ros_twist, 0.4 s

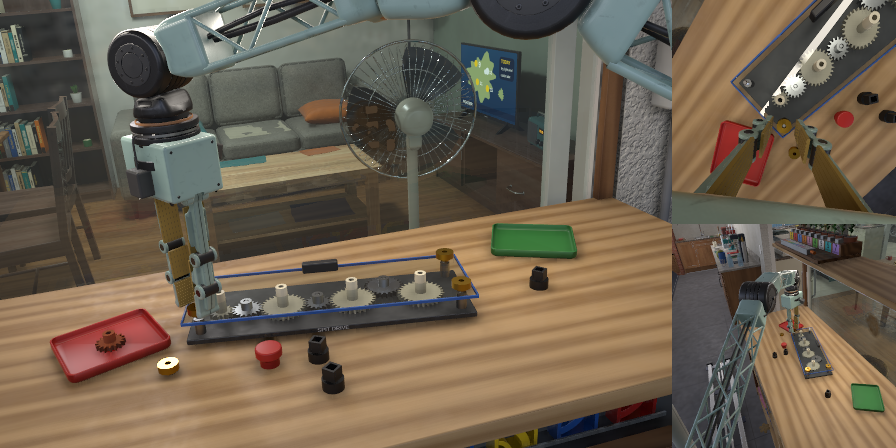R 635 832 77, 0 0 -100, -87 -50 0, 44. Base. Camera -226 816 495, 91 -22 -36, -26 -96 -7

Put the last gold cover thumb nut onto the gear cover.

twist: {linear: {x: -0.047, y: 0.032, z: 0.032}, angular: {x: 0.01, y: 0.00, z: 1.19}}
gripper: {position: 0.044}
cmd_vel: {linear: {x: 0.000, y: 0.000}, angular: {z: 0.000}}
